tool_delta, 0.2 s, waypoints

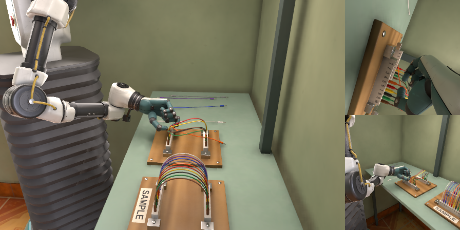R -9 456 836, 46 36 -81, 87 0 49, 6, tips 18 32 106, 18 62 107, 6 44 69, -10 41 62, -22 40 56. Base. Camera 513, 0 44 90, 100 1 0

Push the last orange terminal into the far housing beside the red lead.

R494500479501500502504t500498500i500503500m500500505r500500502l500500502 B500500500
